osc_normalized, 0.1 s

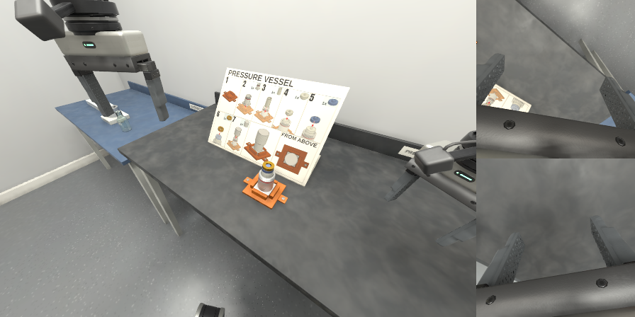R 324 -276 137, 0 0 -100, 90 43 0, 76. L 381 260 266, 0 0 -100, 0 100 0, 110. Base. Camera 125 14 396, 75 12 -65, 16 -99 0

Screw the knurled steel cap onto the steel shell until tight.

[-0.002, -0.002, 0.000, 0.000, 0.000, 0.000, -0.39, 0.002, 0.000, -0.001, 0.000, 0.000, 0.000, -1.00, -0.152, 0.003, -0.045]
